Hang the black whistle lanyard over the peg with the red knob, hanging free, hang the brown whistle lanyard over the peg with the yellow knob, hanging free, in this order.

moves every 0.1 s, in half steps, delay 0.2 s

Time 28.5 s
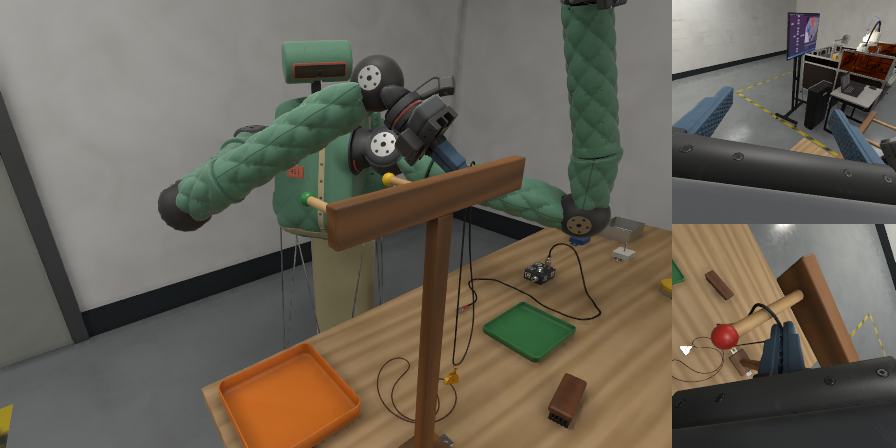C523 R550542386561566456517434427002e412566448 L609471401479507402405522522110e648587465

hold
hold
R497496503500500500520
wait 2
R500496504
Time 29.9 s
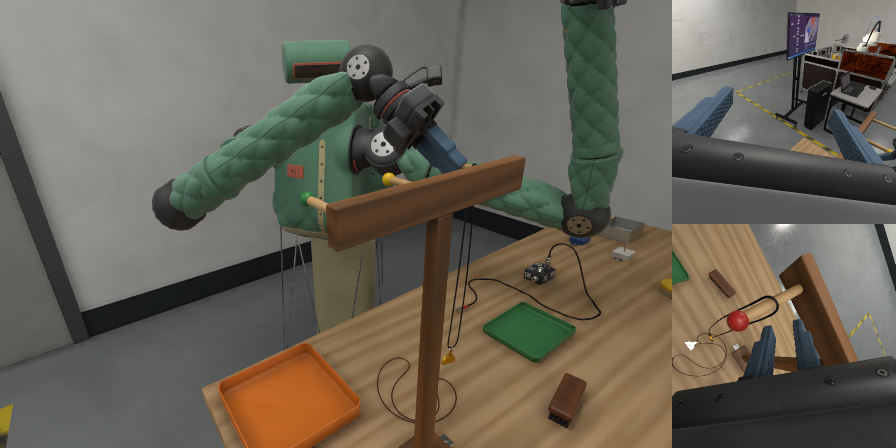C523 R543536392561566456517434426022e404564449 L609471401479507402405522522110e648587465

R457478560e470506506
R467484547e480504504
R477488535e488502503
R487492520e498502501
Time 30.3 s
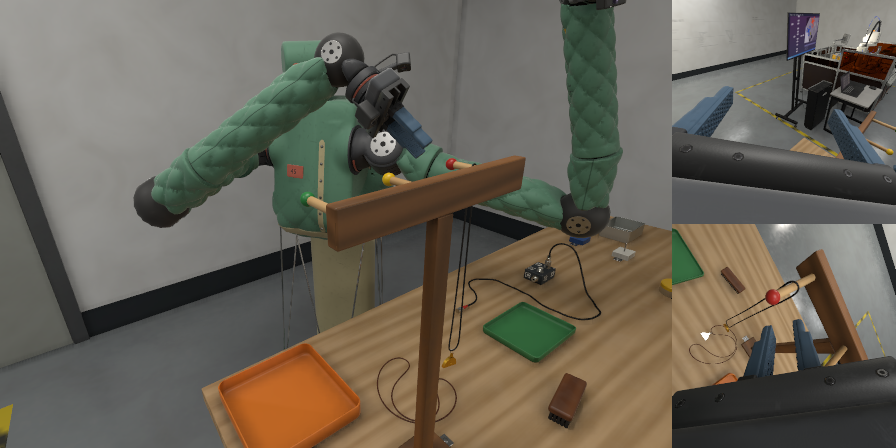C523 R533531405561565456517434427022e396564451 L609471401479507402405522522110e648587466

Re506508500
hold
hold
hold
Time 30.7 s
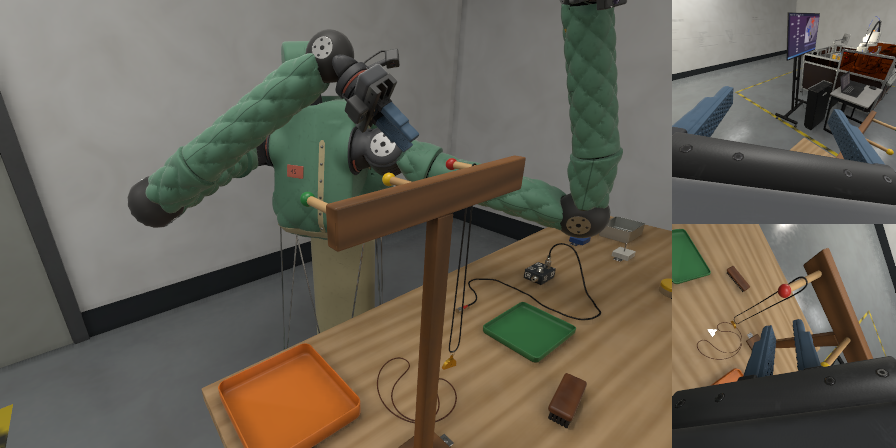C523 R531530408561566456517434426022e395564451 L609471401479507402405522522110e647587465

hold
hold
hold
hold
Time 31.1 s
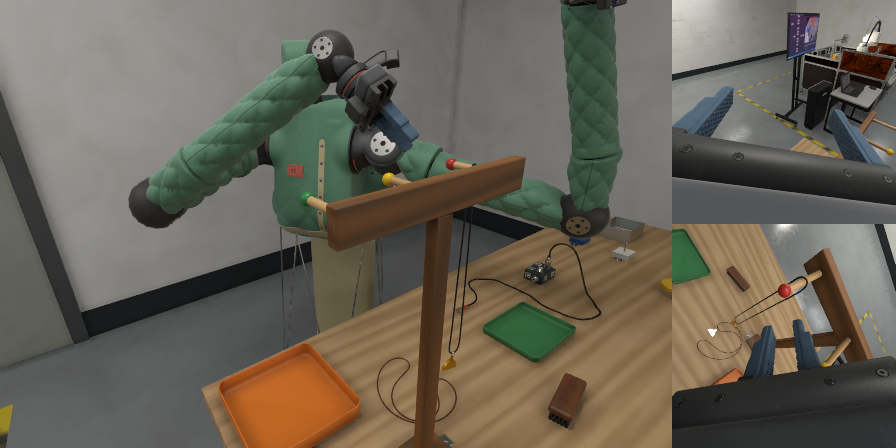C523 R531530408561566456517435426022e395564451 L609471401479507402405522522110e647587465

hold
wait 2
R496514506501496504514
R495538509503494507500
R493564509504492511500
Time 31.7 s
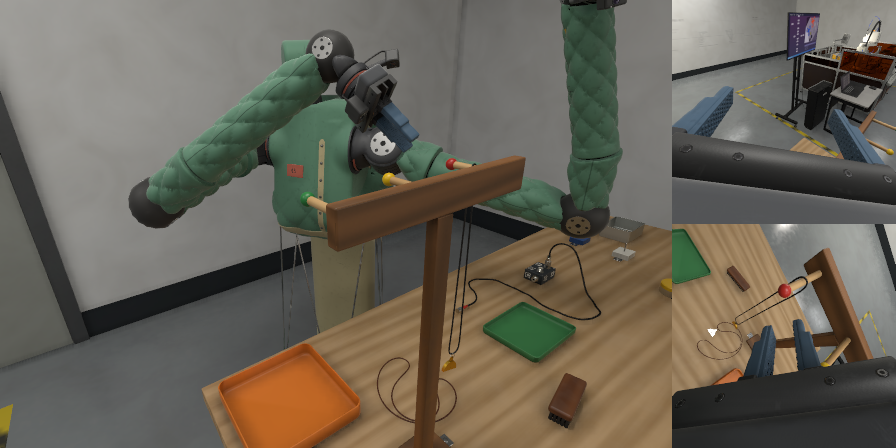C523 R531531408561566456518435426022e394565451 L609471401479507402405522522110e647587465

R493582509504490516500
R491598510507486517500
R490606513507486519500e500548504
R487610511508486520500e498546505
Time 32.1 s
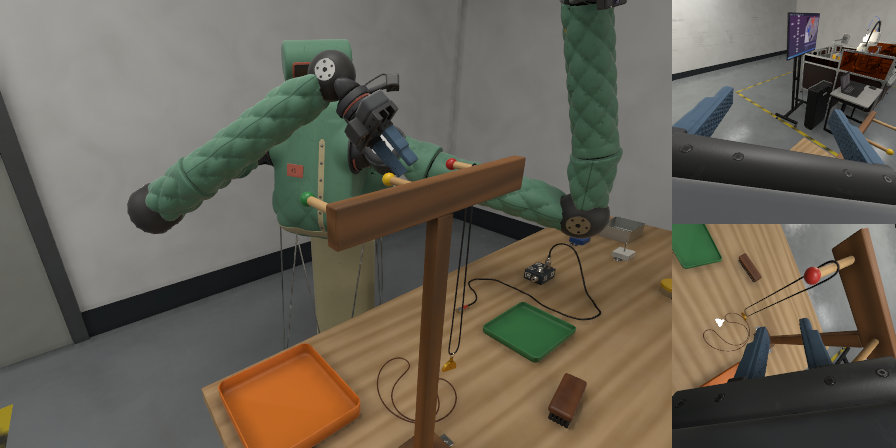C523 R530547409557573463529439426036e391571452 L609471401479507402405522522110e647587465

R488610513508484520500e498540505
R488608513508486520500e502538506
R488612513508486520500e509540505
R489608511508486520500
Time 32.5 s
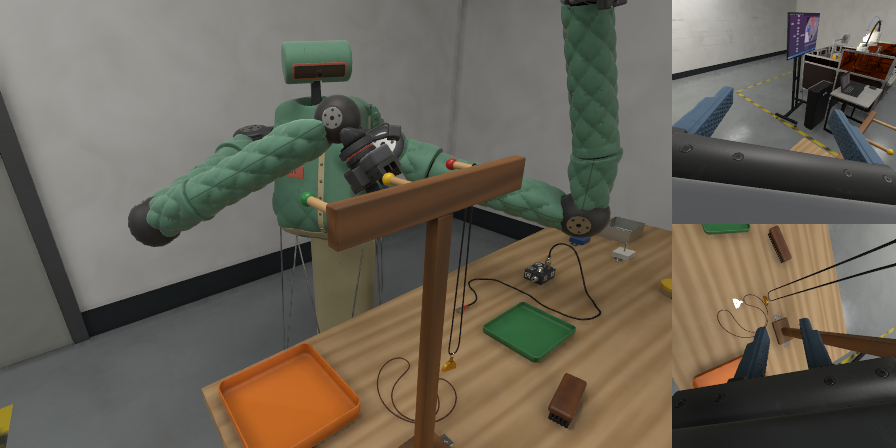C523 R527572411549583474546450427036e389580454 L609471401479507402405522522110e648587465

R487612511508484520500
R487610511508484520500
R487612511508486520500
R487608511508486520500e517538504
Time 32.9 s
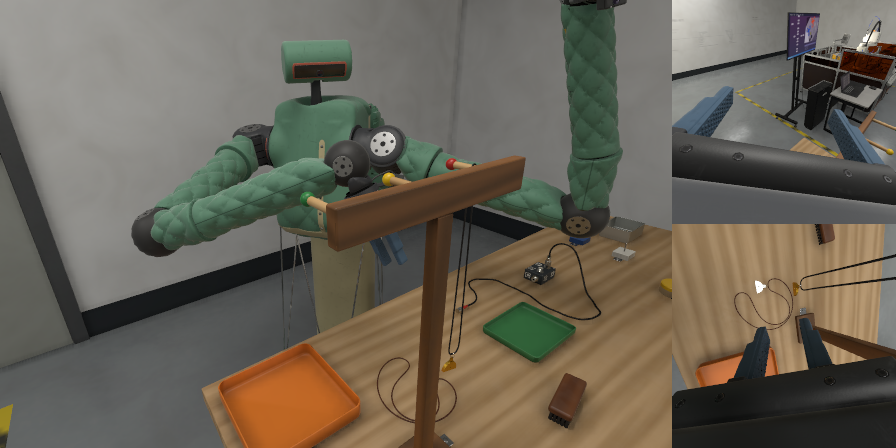C523 R525597413538591484561462430036e389587455 L609471401479507402405522522110e648587465

R487606511508484520500
R487608511507484519500
R487608510506486521500
R487610511506486521500
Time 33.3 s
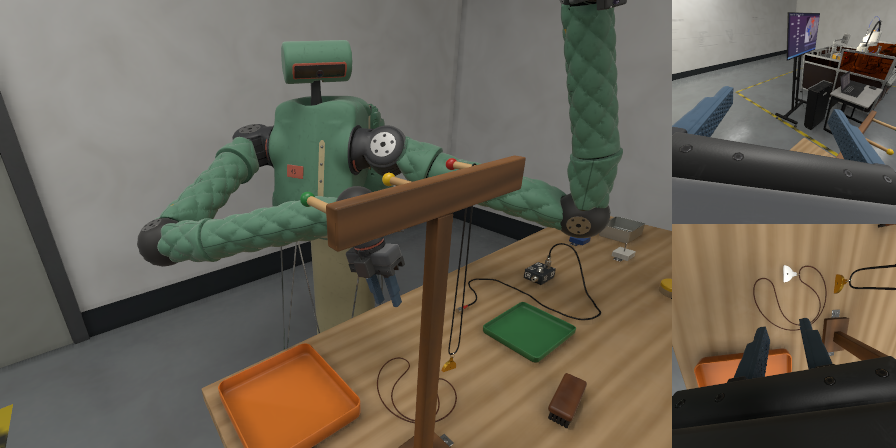C523 R523621415525597494573477436036e391594456 L609471401479507402405522522110e648587465

R488606509507486519500
R490596508507486517500e533532502
R490584508507488517500e535528501
R491560506503492512500e532522500
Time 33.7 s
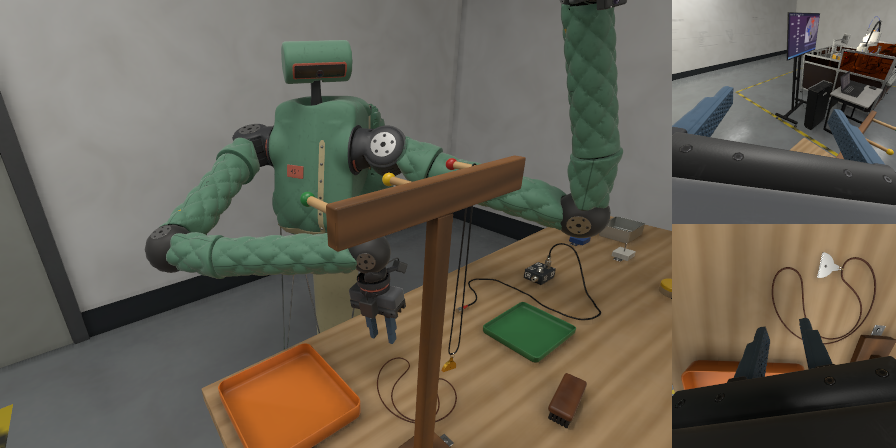C523 R520646416511599501582491444036e395599457 L609471401479507402405522522110e648587465

R495538504501494508500e523512499
R498518505
R499502503
hold
